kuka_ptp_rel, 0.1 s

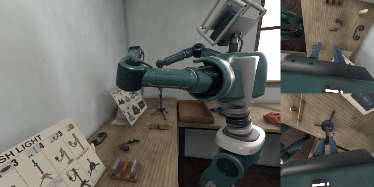R joints 117 7 -129 68 -50 72 150, 546 -55 241, 0 0 -100, 96 -26 0, 16. L joints 118 73 -96 117 -73 105 -14, 363 327 323, 0 0 -100, 87 50 0, 40. Torso joints 474. Base. Camera -197 761 498, 76 -60 -25, -64 -77 -7

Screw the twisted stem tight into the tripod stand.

R: PTP_REL {A1 0.17, A2 -0.37, A3 -0.44, A4 -0.17, A5 0.45, A6 -0.18, A7 3.08}
R: GRIP(27.6)
